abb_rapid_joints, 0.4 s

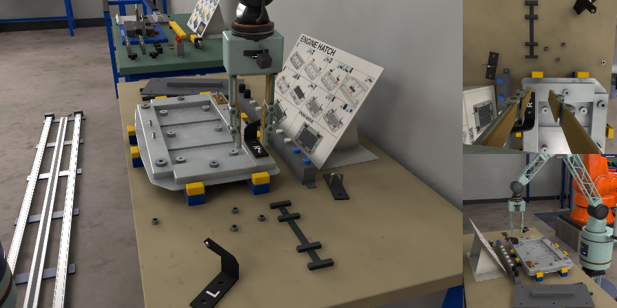R joints 2 31 107 0 42 -84, 755 -22 132, 1 0 -100, -99 13 -1, 50. Torso joints 22. Camera 468 -841 558, 24 84 -48, 96 -28 0
MoveAbsJ [1.8,30.7,106.6,0.2,42.1,-84.4], vmax, fine, tool0;
g_MoveTo 49.7;
Set_torso [21.6];

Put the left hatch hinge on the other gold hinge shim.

MoveAbsJ [10.8,28.2,112.0,0.2,39.8,-79.6], vmax, fine, tool0;
